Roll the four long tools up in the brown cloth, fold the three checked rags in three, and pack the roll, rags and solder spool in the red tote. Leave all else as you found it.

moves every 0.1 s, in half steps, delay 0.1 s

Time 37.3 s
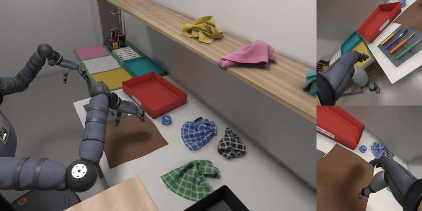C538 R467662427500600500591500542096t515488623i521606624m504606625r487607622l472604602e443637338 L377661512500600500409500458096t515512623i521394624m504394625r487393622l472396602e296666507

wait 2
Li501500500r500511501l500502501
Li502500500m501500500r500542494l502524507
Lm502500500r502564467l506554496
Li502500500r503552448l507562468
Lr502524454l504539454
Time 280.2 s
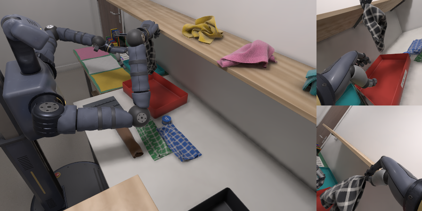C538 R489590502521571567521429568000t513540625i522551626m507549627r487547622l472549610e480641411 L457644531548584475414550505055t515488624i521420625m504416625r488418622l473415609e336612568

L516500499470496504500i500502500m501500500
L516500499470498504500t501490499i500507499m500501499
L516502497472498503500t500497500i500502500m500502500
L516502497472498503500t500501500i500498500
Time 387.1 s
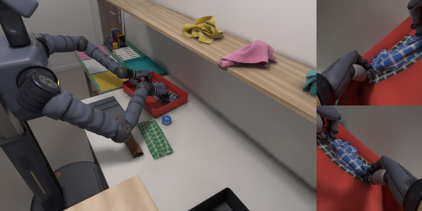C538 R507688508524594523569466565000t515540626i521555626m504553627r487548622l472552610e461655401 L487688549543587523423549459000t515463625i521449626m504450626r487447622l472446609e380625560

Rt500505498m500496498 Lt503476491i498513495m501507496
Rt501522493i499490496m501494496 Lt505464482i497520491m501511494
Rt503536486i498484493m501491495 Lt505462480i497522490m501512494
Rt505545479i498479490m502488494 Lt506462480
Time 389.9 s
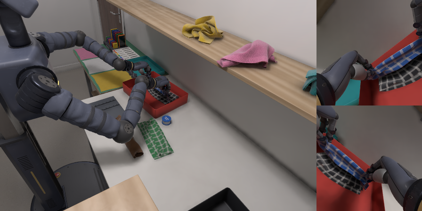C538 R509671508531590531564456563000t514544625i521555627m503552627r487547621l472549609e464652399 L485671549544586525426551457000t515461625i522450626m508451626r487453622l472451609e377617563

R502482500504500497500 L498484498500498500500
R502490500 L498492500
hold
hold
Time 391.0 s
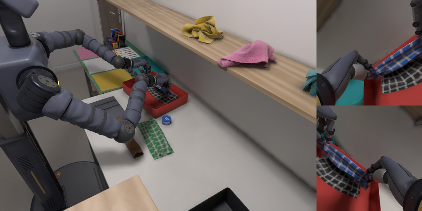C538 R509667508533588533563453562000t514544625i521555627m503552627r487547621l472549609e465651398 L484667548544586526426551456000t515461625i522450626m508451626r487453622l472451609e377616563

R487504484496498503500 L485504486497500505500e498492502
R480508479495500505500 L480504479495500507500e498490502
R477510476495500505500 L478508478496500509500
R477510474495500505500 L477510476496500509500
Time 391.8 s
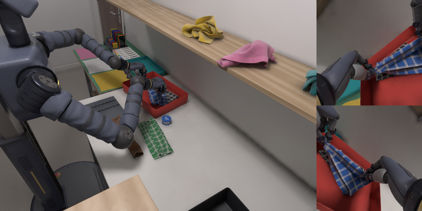C538 R502670500527592528565461565000t514544625i521555627m503552627r487547621l472549609e464653391 L476671540534592521421540453000t515461625i522449626m508451627r487453622l472451609e376615564

R488516480491500508500 L486514478494500511500
R490516479492500510500 L488516478492500512500e508496499
R490518479490500510500 L488518478492500512500e510494498
R492516481489500508500 L488516478494500511500
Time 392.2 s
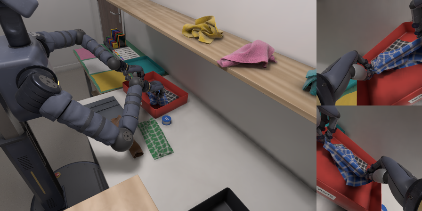C538 R498674495521595522567469567000t514544625i521555627m503552627r487547621l472549609e464653388 L473674534526595516418531451000t515461625i522449626m508450627r487453622l472451609e378615563

R493516483491500508500 L488516482494500511500
R493514487492500510500 L491516483494500511500
R496514489490500510500 L493514487492500512500
R499512492492500510500 L494512489492500512500
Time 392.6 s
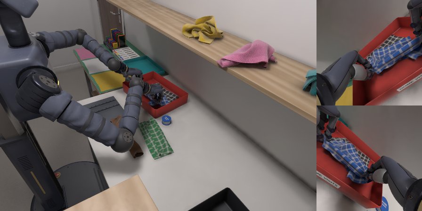C538 R497678491515598515569479569000t514544625i521555627m503552627r487547621l472549609e464652387 L470678530518598511416521450000t515460625i522449626m508450627r487453622l472451609e380615562

R497512494492500510500 L494510491494500511500
R497508494491500508500 L495508493494500509500
R499506496491500506500 L497506494494500509500
R500506498495500505500 L498506498495500507500
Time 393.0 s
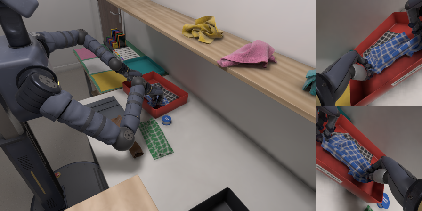C538 R496681489508599508570489570000t514544625i521555627m503553627r487547621l472549609e465651389 L469681528510599506415512449000t516460625i522449626m508450627r487453622l472451609e381615562

R500504498497500505500 L500504498497500505500
R500502498
hold
L498500500
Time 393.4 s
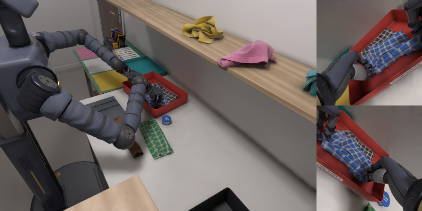C538 R496681489505600505570493571000t514544625i521555627m503553627r487547621l472549609e466651390 L468682527506600503415507448000t516460625i522449626m508450627r487453622l472451609e382614562

hold
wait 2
R500488500502500498500 L498488500502500498500
R500476500503500495500 L498476500503500495500
R502466502507500493500e509488494 L498466500505500493500
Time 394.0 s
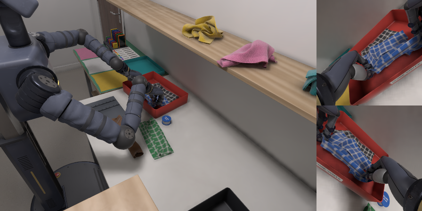C538 R496681489505600506570492571000t514544625i521555627m503553627r487547621l472549609e466651390 L468681527507600504415508449000t516460625i522449626m508450627r487453622l472451609e382614562

R503462504509500492500 L498462502506500491500
R505460505509500492500 L498460502506500489500e491480508
R505460505507500493500 L499460504506500491500e491482508
R505460507509500492500 L501460506506500491500e491488506
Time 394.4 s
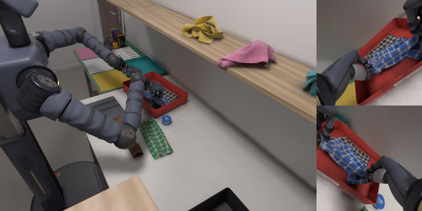C538 R496673490511599511570484570000t514544625i521555627m503553627r487547621l472549609e467649389 L468673527514599508415516449000t516460625i522449626m508450627r487453622l472451609e380611563

R508462509508500490500 L503462506506500489500e491488506
R510464508508500490500 L503466507506500491500
R510468508507500493500 L506468509505500493500
R508472509505500495500 L508472511505500493500
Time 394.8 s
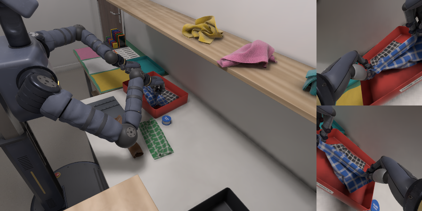C538 R498664492518597518568475569000t514544625i521555627m503552627r487547621l472549609e468647389 L469665529521597513417525450000t516460625i522449626m508450627r487453622l472451609e379609564

R507478507505500495500 L506478509505500493500
R505484505505500495500 L503484506
R505490503 L503490504501500496500
L500494502
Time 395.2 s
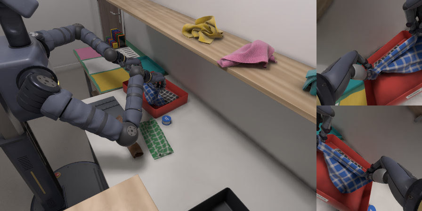C538 R500659494521595521567470568000t514544625i521555627m503552627r487547621l472549609e469646390 L470659531525595515418530451000t516460625i522449626m508450627r487453622l472451609e378607565

hold
R500500500
hold
R502498500 L500498502
R505492503502500498500 L505492507
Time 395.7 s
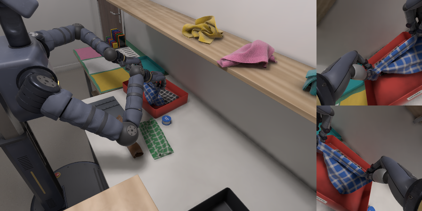C538 R500658494521595522567470567000t514544625i521555627m503552627r487547621l472549609e469646390 L471659531527595516419531451000t516460625i522449626m508450627r487453622l472451609e377607565

R508484509504500497500 L510484512502500498500
R513476516505500495500 L516474521505500493500
R518468521507500495500 L524466530506500491500
R525468526507500493500 L533466536506500491500e498486502
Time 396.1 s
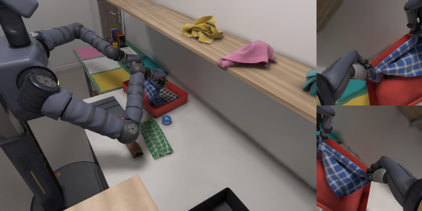C538 R503654497524594525566466567000t514544625i521555627m503552627r487547621l472549609e470645392 L474654535530594518420535452000t516460625i522449626m508450627r487453622l472451609e377606565

R530472531507500493500 L538472540506500489500e504486499
R535478536507500493500 L543480543504500491500
R540486537507500493500 L547488546503500493500
R540492539507500493500 L550492548503500493500
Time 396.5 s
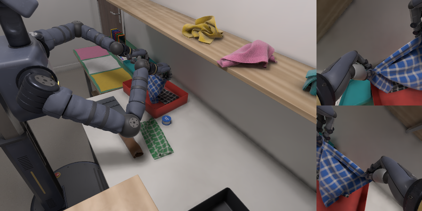C538 R510649504529591529564459565000t514544625i521555627m503552627r487547621l472549609e471642398 L483649544536591521422542453000t516461625i522449626m508450627r487453622l472451609e378604565

R540494537505500495500 L549494546505500493500
R539496535505500495500 L547496542e519500492
R535498532505500495500 L542500539503500495500e519498492
R527508525 L535508532
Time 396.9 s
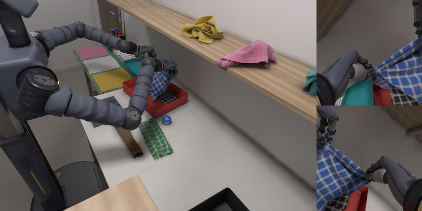C538 R518647513532589533563454563000t514544625i521555627m503552627r487547621l472549609e471640405 L493648553539589523424546454000t516461625i522449626m508450627r487453622l472451609e381604563

R518516521 L525516526
R511518514 L517516517
R507516507 L512514512
hold
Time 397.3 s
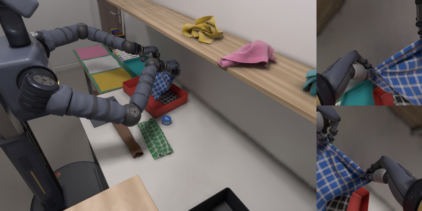C538 R522650517533588533562453563000t514544625i521555627m503552627r487547621l472549609e471639410 L499651559540588524424547454000t516461625i522449626m508450627r487453622l472451609e385606562

R500502500
hold
hold
R498512498498500502500 L498514498498500502500
R495526497495500505500e501498496 L493528495497500505500
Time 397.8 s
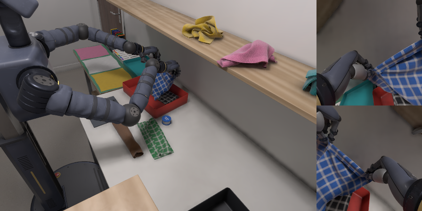C538 R522651517533588533562453563000t514544625i521555627m503552627r487547621l472549609e470639410 L499651559540588524424547455000t516461625i522449626m508450627r487453622l472451609e385606562

R493536493493500505500 L488536490496500509500
R490538490491500508500 L485538486494500509500
R485540486490500510500 L481538483494500509500
R483536485492500510500 L476536482494500511500e498502500
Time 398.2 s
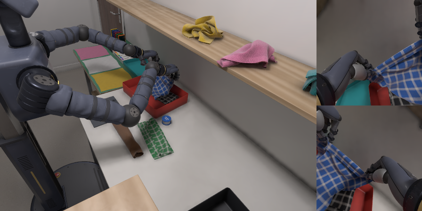C538 R520658516529591529564459565000t514544625i521555627m503552627r487547621l472549609e470640409 L497659557535591521422541453000t516461625i522449626m508450627r487453622l472451609e385608561

R479534484491500508500 L474532480494500511500e494496503
R478534482491500508500 L472528479494500509500
R476532480492500510500 L472530479494500509500
R476530480492500510500 L472530479494500511500
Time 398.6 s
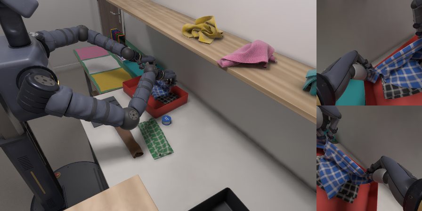C538 R516666512522595523567468567000t514544625i521555627m503552627r487547621l472549609e469643407 L491666552528595517419532451000t516460625i522449626m508450627r487453622l472451609e384609562

R476530480490500510500 L471528477492500512500
R476530480488500510500 L472528479492500514500
R476530480488500510500 L471530477492500514500
R476530480488500510500 L471530477492500514500
